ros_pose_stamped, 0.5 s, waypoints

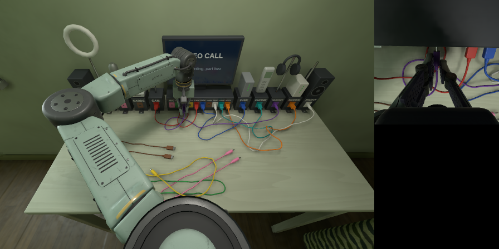R 766 15 52, 4 0 -100, 2 -100 0, 10. Base. Head 0 50. Camera 233 0 573, 65 0 -76, 0 -100 0
pose: {position: {x: 0.7664, y: 0.0154, z: 0.0524}, orientation: {x: -1.000, y: -0.010, z: -0.018, w: 0.002}}
gripper: {position: 0.0103}
base: {forward: 0.0000, left: 0.0000, turn_left: 0.000}
head: {pan: 0.002, tilt: 0.868}

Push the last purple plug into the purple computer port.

pose: {position: {x: 0.7798, y: 0.0151, z: 0.0523}, orientation: {x: -1.000, y: -0.010, z: -0.025, w: 0.002}}
gripper: {position: 0.0008}
base: {forward: 0.0001, left: 0.0000, turn_left: 0.000}
